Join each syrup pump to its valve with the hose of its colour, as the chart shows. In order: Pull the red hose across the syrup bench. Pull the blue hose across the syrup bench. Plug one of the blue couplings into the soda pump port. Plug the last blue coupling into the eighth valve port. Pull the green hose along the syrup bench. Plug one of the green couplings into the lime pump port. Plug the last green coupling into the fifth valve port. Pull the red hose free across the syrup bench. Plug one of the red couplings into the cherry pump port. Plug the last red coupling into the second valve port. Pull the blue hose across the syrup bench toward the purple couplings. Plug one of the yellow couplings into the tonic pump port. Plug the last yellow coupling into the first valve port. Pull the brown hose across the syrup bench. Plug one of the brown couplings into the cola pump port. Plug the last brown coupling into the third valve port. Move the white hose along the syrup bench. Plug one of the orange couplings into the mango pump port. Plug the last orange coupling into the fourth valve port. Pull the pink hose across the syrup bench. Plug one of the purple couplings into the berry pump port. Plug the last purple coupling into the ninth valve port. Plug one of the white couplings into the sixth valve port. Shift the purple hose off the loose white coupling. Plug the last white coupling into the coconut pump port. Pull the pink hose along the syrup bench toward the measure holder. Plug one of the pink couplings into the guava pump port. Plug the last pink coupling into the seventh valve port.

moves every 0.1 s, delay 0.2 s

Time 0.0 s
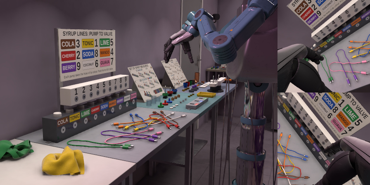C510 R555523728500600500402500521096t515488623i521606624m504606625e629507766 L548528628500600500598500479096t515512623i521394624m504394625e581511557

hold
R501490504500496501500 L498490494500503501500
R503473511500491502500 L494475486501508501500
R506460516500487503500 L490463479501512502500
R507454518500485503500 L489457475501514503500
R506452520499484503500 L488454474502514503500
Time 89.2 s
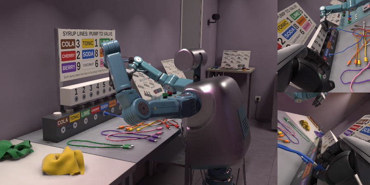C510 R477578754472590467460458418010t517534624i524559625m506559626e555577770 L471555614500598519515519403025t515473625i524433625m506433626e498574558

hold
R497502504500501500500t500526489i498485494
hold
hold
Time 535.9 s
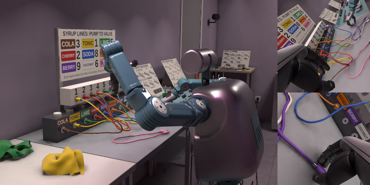C510 R544623748498599512400498507024t515527624i524567626m506566625e641578751 L475555580500598519515519403025t515473624i524433626m506433625e511565515

Rt500503500i500496500m500497500
Rt500505500i500494500m500495500
Rm500494500
R501502500t500505500i500493500m500494500
Rt500505500i500493500m500494500
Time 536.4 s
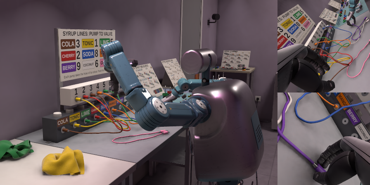C510 R544623748498599512400497507016t515531624i524563626m506562626e640578751 L475555580500598519515519403025t515473624i524433626m506433625e511565515

Rt500500499i500493500m500499500
Rt500506498i500495498m500497498
Rt502517494i498491496m499492496
Rt503527490i497488494m499488494
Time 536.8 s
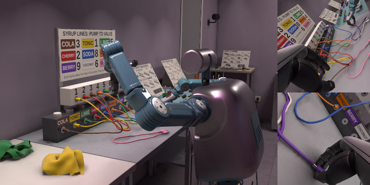C510 R544623748498599512400497507013t515531624i524558627m507559626e641578751 L475555580500598519515519403025t515473624i524433626m506433625e511565515

Rt504530488i497486494m499487493
Rt504528488
hold
Rm499487494
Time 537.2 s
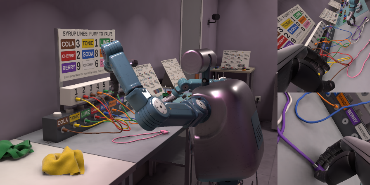C510 R544623748498599512400497507010t515533624i524558625m507558625e641578751 L475555580500598519515519403025t515473624i524433626m506433625e511565515

Rt503527489
hold
R500500500
R496493501500497500500
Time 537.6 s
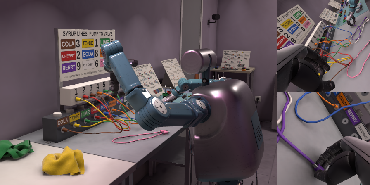C510 R544623748498599512400497507010t515534624i524558626m507558625e641578751 L475555580500598519515519403025t515473624i524433626m506433625e511565515

R491484502500494502500
R485481504501490505500
R481484505501487506500
R479487506500486507500
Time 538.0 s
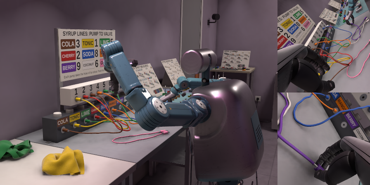C510 R540618749494599512400494499010t515534624i524558626m507558625e639578752 L475555580500598519515519403025t515473624i524433626m506433625e511565515

R479488506500486507500
R481489505500487506500
R484490504500490505500e488499504
R491494503500494503500e493497502
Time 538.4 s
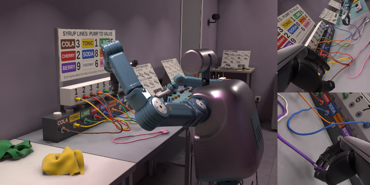C510 R531613751483598510404485478010t515534624i524558626m507558625e633580754 L475555580500598519515519403025t515473624i524433626m506433625e511565515

Re499501500
hold
hold
hold
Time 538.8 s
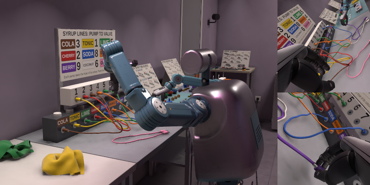C510 R529611752480598509405483473010t515534624i524558626m507558625e631580754 L475555580500598519515519403025t515473624i524433626m506433625e511565515

Rt504528488
hold
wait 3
B504500500
B517499501
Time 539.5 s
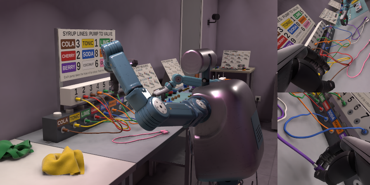C510 R529611752480598509405483473010t515534624i524558626m507558625e631580754 L475555580500598519515519403025t515473624i524433626m506433625e511565515

R499501500 B532499503
B540499503
B538499503
B525499502
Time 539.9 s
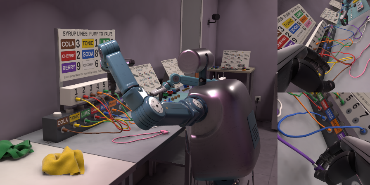C510 R520612756480597509405483473010t515534624i524558626m507558625e620580760 L467555584500598519515519403025t515473624i524433626m506433625e502565520

hold
hold
hold
hold
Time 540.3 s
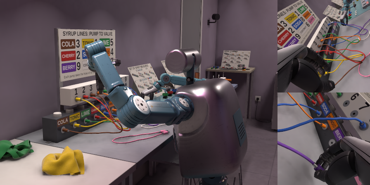C510 R511612760480598509405483472010t515534624i524558626m507558625e614580763 L459555588500598519516519403025t515473624i524433626m506433625e496565523

hold
hold
R497499500500495502500
R494498501499490505500t505527488m498486493
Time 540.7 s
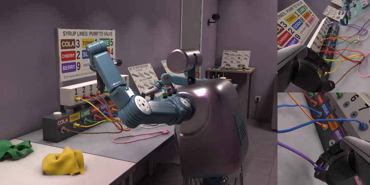C510 R512612759480598509405483472010t515534624i524558626m507558625e614580763 L460555588500598519516519403025t515473624i524433626m506433625e497565523

R491498501498487506500
R490498501497486506500
R489498501497485507500
R488498501497484507500
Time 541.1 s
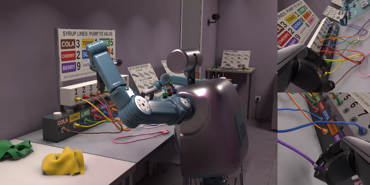C510 R509611759472596503412476459009t516534624i524558626m506558625e611582763 L460555588500598519516519403025t515473624i524433626m506433625e497565523

R487498501497484507500
R485497500496485507500
R483499498496485506500
R481499496496485506500
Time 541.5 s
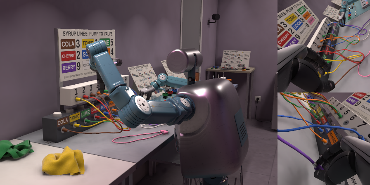C510 R503609759463593491427465442009t516534624i524558626m506558625e603586764 L460555588500598519516519403025t515473624i524433626m506433625e497565523

R476500493495485505500
R472499489495485505500
R472499484495486504500
R474499481496488503500e462502492
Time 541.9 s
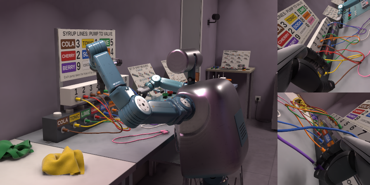C510 R494609756459588475445455430009t516534624i524558626m506558625e587591763 L460555588500598519516519403025t515473624i524433626m506433625e497565523

R478498480497490503500t503527489i497485494m499487494
R482499481497492502500
R490500488
R496499495
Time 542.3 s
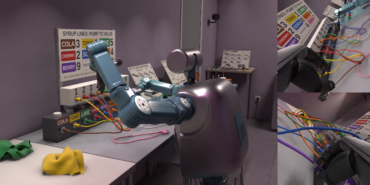C510 R483608748460584463460448425009t516534624i524558626m505558625e572592760 L460555588500598519516519403025t515473624i524433626m506433625e497565523

hold
R500500500
hold
hold
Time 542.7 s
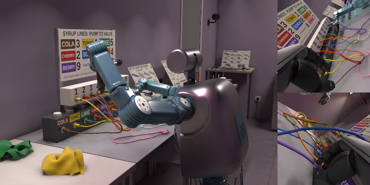C510 R482608745461584461461447424010t516534624i524558626m505558625e571592759 L460555588500598519516519403025t515473624i524433626m506433625e497565523

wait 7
Rt502527489
hold
hold
R499504504501498502500
R498509508501497503500
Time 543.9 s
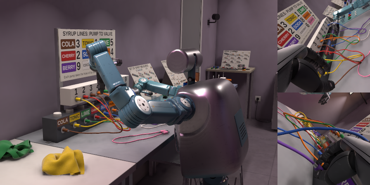C510 R482608745461584462461447424010t515533624i524558626m505558625e571592759 L460555588500598519516519403025t515473624i524433626m506433625e497565523

R497510509501498503500
R497508508502498503500
R496505506
R494502504
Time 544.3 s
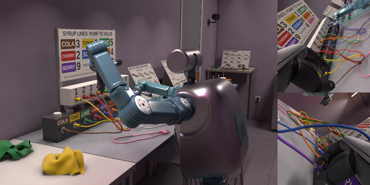C510 R481611749459583461466447423010t515533624i524558626m505558625e568593758 L460555588500598519516519403025t515473624i524433626m506433625e497565523

R494501503
R495500502
R496500502
R496500502
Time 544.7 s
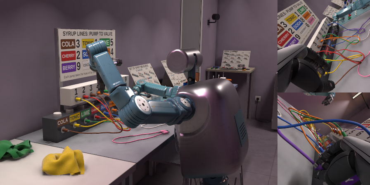C510 R479612750458583462467447422010t515533624i524558626m505558625e564592756 L460555588500598519516519403025t515473624i524433626m506433625e497565523

hold
hold
hold
R498499501502500503500
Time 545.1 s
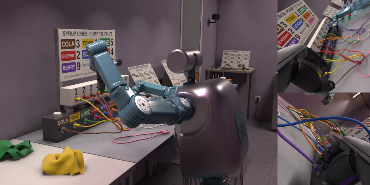C510 R478612751459583462467447422010t515533624i524558626m505558625e563592756 L460555588500598519516519403025t515473624i524433626m506433625e497565523

R498498502503500506500
R497498502503500506500
R496499502502501505500t500527489i497484494
R495500503501501503500
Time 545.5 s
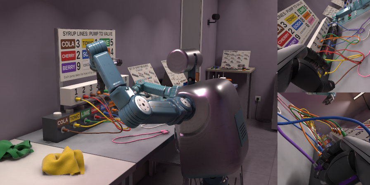C510 R477612751455582464470448420009t517533624i524558626m505557625e564592756 L460555588500598519516519403025t515473624i524433626m506433625e497565523

R494500504
R494500503
R494500503
R495501503t498527489i495483493
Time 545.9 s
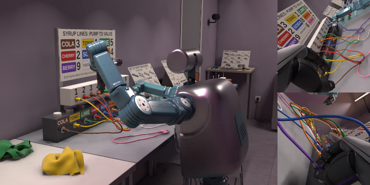C510 R476612752452581465471448420009t517533624i525558626m505557625e563592756 L460555588500598519516519403025t515473624i524433626m506433625e497565523

hold
hold
hold
R496501502t496526489m501489494
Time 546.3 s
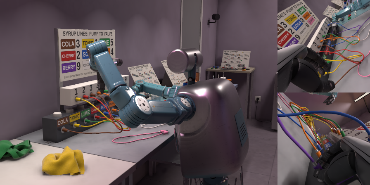C510 R476612752452581465472448420009t518534624i522559626m505557625e562592755 L460555588500598519516519403025t515473624i524433626m506433625e497565523

hold
R496501503
R495500503t495526489m499490496
R494500503
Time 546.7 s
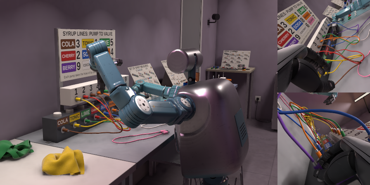C510 R475612752452581465471448420009t518534624i522559626m507557625e562592755 L460555588500598519516519403025t515473624i524433626m506433625e497565523

R494501504
R494501504
Rt493525489
Rt500526488i499484493m498487493
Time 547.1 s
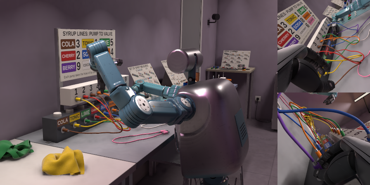C510 R475612753452581465472448419009t518535624i522559626m507558625e560591755 L460555588500598519516519403025t515473624i524433626m506433625e497565523

hold
Rt500524490i498485494m499488494
R497502502t499511497i498493498m500495498
R500501500t499499500i499500500m501501501
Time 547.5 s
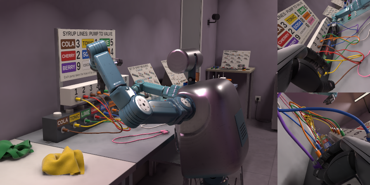C510 R474612753452580465472448419008t520535623i524560626m506557625e560591754 L460555588500598519516519403025t515473624i524433626m506433625e497565523

R502501499t498499500i499500500m500502501
R503501499500501500500t498498500i499501500m500502500
R504501498499502499500t499498500i499502500m500502500
R504501497498504498500t500497500i500503500m500503500
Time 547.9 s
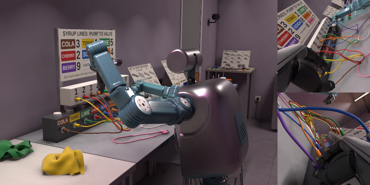C510 R475612753452580465471448420013t519533624i523561626m507559626e562592755 L460555588500598519516519403025t515473624i524433626m506433625e497565523

R503501497498505497500m500503500
R503500497498506497500t500499500m500502500e516501506
R502501497t499500500m500502500
R501501499499502500500t498500500i501500499
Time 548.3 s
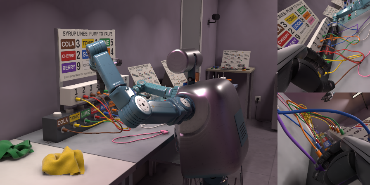C510 R476612752452581467465447423019t518530624i522564626m507563626e568593758 L460555588500598519516519403025t515473624i524433626m506433625e497565523

R500500500t498500500
Rt498500500i501499499
Ri501498500m499498500
Rt499504500i500495500m499494500
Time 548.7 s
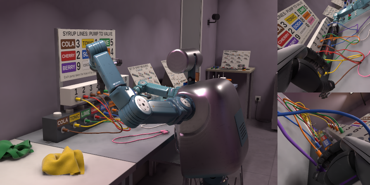C510 R477612751452581467462447424019t516530624i523564625m507564626e569594758 L460555588500598519516519403025t515473624i524433626m506433625e497565523

Ri500495500
Ri500494500m500494500
Rt500498500i500495500m500499499
Ri500494500
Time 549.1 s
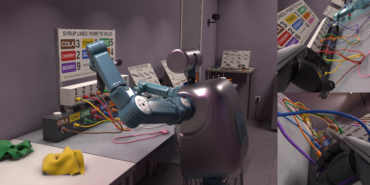C510 R477612751452581467462447424013t515532624i524559626m506560626e569594758 L460555588500598519516519403025t515473624i524433626m506433625e497565523

Rt500504499i500498499m500497498
R500501500t501515496i499494497m500491497
Rt502522493i498491496m499488496
hold
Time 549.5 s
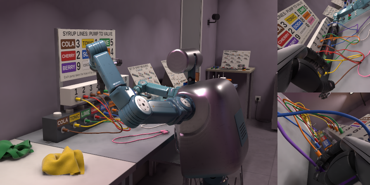C510 R477612751452581467462447424011t515531624i524556626m506559625e569594758 L460555588500598519516519403025t515473624i524433626m506433625e497565523

Rm499489495
Rt503523491i497490496m500487494
Rt503526490i497488495m500486493
Rt503528489m499485493
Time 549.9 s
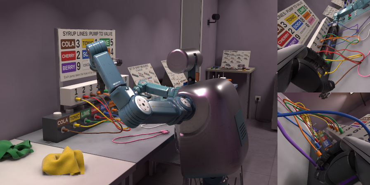C510 R477612751452581467462447424009t515533624i524555625m506558626e569594758 L460555588500598519516519403025t515473624i524433626m506433625e497565523

Ri497487495
R499500501500499499500t503528488
R498500502i497486494m498484492
R497501503500500500500
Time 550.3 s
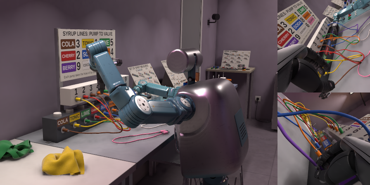C510 R477612751452581467462447424008t515534624i524555625m507558626e569594758 L460555588500598519516519403025t515473624i524433626m506433625e497565523

R496501503
R495502503
hold
R497501503
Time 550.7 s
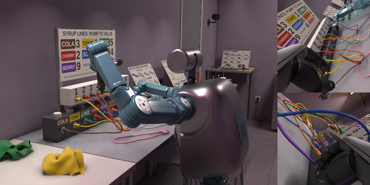C510 R476612752453581466463447424008t516534624i525555625m507558626e567593757 L460555588500598519516519403025t515473624i524433626m506433625e497565523

hold
hold
R498501502t502527489i496487495m498484493
R499501501t501517494i497494497m499491496
R500501500t500502498i498504499m500502498
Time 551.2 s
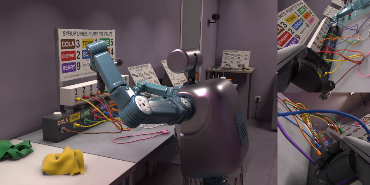C510 R476612752453581466463447424008t516534624i525555625m507558626e567593757 L460555588500598519516519403025t515473624i524433626m506433625e497565523

R502499501t499494500i500510500m501508499
R507492506t499492500i501511500m501508499
R512483512500501500500i499509500m501507500
R517478516501505499500t500497501i499503500m500502501
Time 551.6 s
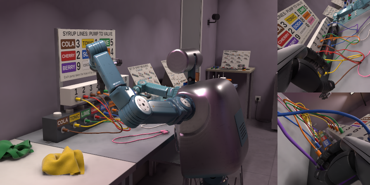C510 R477612752452581467462447424016t516531624i525562625m506563625e569593758 L460555588500598519516519403025t515473624i524433626m506433625e497565523

R520478516502511498500
R523485509503519496500
R524493501503525494500i500499500m500499500e561489512
R524499495503527493500
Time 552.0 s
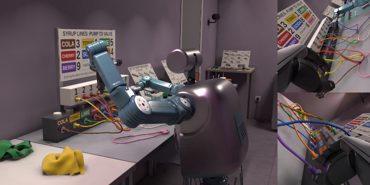C510 R484603759451583474453450428026t515527625i524567625m506567626e583590763 L460555588500598519516519403025t515473624i524433626m506433625e497565523

R522502493502528493500
R520504492501528493500
R519504492500528493500
R518503492500528493500
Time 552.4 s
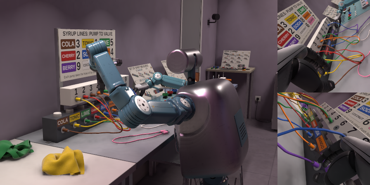C510 R494603758454589498422459452025t515527625i524566625m506567626e605583765 L460555588500598519516519403025t515473624i524433626m506433625e496565523

R518503494499528493500
R517503496498529493500
R516502497497529493500
R514500498497527494500
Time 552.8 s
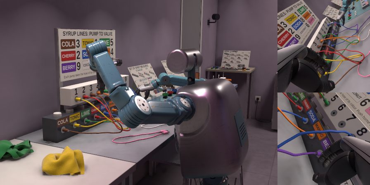C510 R503605756467593515406468488025t515527625i524566625m506566626e612580764 L460555588500598519516519403025t515473624i524433626m506433625e496565523

R512500498497522495500
R507500499498513497500
hold
hold
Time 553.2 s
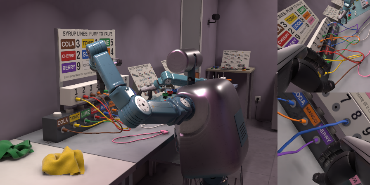C510 R509605755481596520406476523025t515527625i524566625m506566626e609580764 L460555588500598519516519403025t515473624i524433626m506433625e496565523

R500500500500500500500
hold
B499500500
B492498500
B480495500
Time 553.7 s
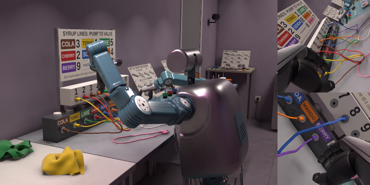C510 R509605755481596520406476524025t515527625i524566625m506566626e609580764 L460555588500598519516519403025t515473624i524433626m506433625e497565523

B467491500
B456488500
B448486500
B444485500
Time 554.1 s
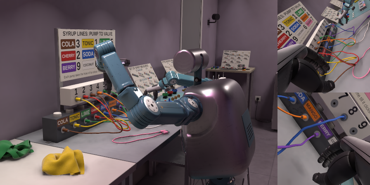C510 R522605752481596520406477524025t515527625i524566625m506566626e622580761 L473555585500598519516519403025t515473624i524433626m506433625e510565520

B443485501
B445485501
B452487500
B462490500
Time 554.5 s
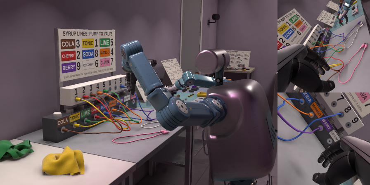C510 R548605747481596520406476524025t515527625i524566625m506566626e647580756 L499555579500598519516519403025t515473624i524433626m506433625e536565515

B473493500
B487497500
hold
hold
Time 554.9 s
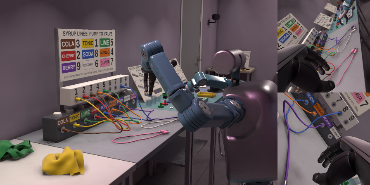C510 R561605744481596520406476524025t515527625i524566625m506566626e660580753 L512555576500598519516519403025t515473624i524433626m506433625e549565512

hold
hold
hold
hold
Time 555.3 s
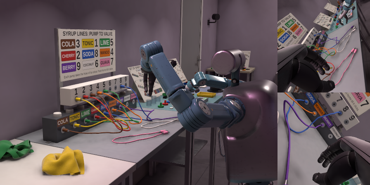C510 R560605744481596520406476524025t515527625i524566625m506566626e660580753 L511555577500598519516519403025t515473624i524433626m506433625e548565512

R504500500499508498500
R509500499497516497500
R512500498496521496500
R515500498495524495500
